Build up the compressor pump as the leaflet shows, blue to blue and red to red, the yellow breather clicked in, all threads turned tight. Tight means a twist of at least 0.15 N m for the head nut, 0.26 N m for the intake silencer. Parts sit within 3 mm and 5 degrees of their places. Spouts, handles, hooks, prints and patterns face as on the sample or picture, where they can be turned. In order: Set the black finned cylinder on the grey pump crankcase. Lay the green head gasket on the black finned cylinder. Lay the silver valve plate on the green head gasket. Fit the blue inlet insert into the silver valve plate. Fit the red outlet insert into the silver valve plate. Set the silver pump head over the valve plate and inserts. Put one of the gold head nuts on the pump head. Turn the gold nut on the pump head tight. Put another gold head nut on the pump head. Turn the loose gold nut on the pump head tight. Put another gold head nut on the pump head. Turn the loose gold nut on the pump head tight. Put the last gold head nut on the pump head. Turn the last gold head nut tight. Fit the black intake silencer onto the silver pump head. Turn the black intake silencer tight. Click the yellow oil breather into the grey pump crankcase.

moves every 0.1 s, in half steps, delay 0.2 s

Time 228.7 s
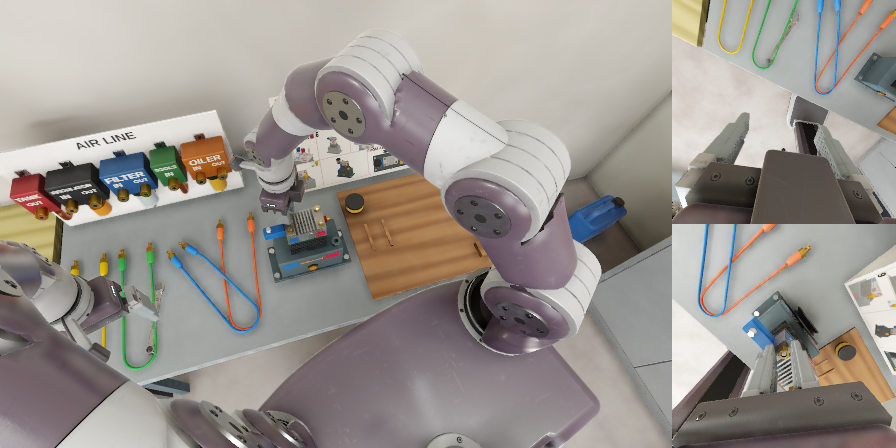C561 R473677351500600499520501598022e510566326 L416650283500600500585500553094e454539258

R503498497500432500500
R501498499500408500500
R503498500500394500500
R503498500500390500500
R503498500500390500500
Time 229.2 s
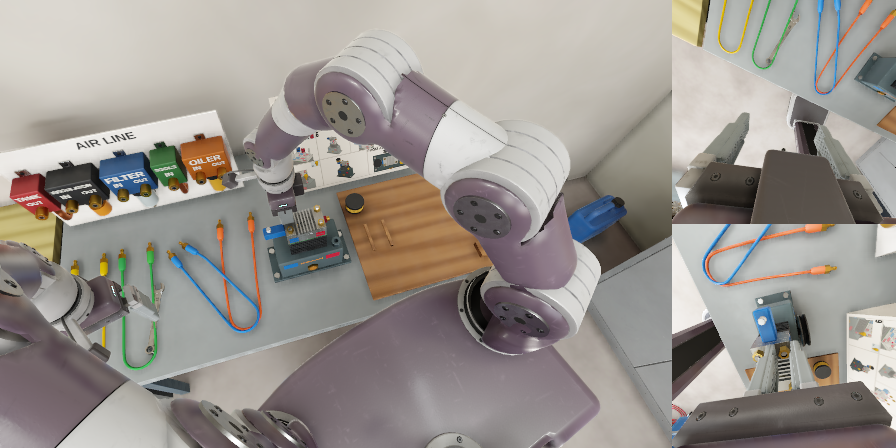C561 R473677351501600500465500594020e510566326 L416650283500600500585500553094e454539258

R503498500499390501500
R501498499499390501500
R503498500500388500500
R503498500499390499500
R501498499499390499500
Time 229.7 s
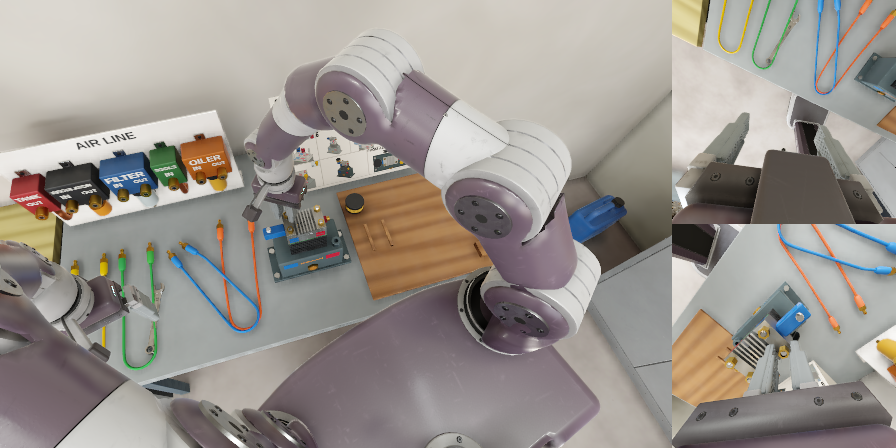C561 R473677351500600500401500517020e510565326 L416650283500600500585500553094e454539258

R501498499500388500500
R504500499500388500500
R504498499500388500500
R503498500500390500500
R501498499499390499500
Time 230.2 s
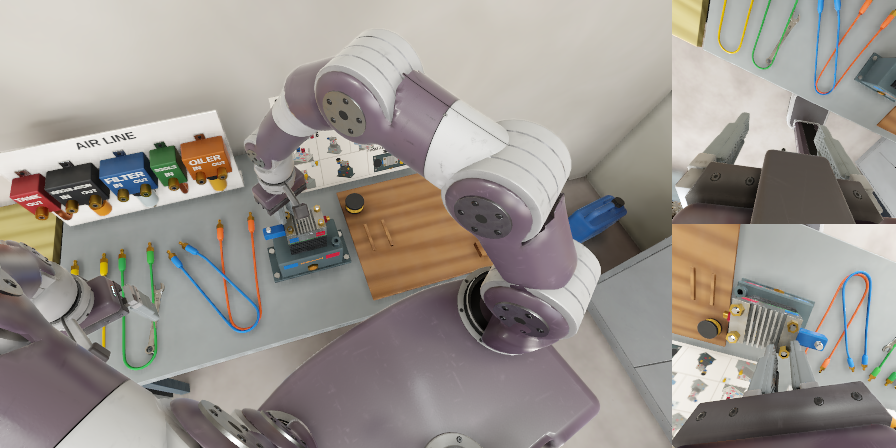C561 R473677351500600500436500423020e510565326 L416650283500600500585500553094e454539258

R501498499499390499500
R503498500499390501500
R503498500499390501500
R503498500500390500500
R501498499500388500500
